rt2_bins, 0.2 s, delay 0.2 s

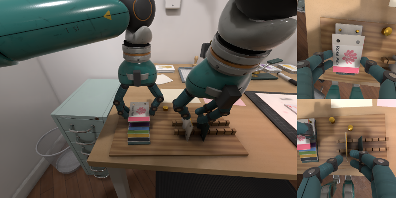R 405 -109 95, 34 0 -94, -1 -100 0, 13, tips 0 -15 146, 12 15 147, -12 15 146. L 466 21 56, -2 1 -100, 3 -100 -1, 55, tips 0 37 146, 12 -35 147, -12 -35 147. Base. Head -1 35. Camera 195 -1 286, 82 -1 -57, -2 -100 0

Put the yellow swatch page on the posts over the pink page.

0 128 128 120 128 128 127 228 128 128 128 128 128 128 128 128 128 135 128 124 128 131 128 174 128 128 128 128 128 128 128 128 128 128 128 128 128 128
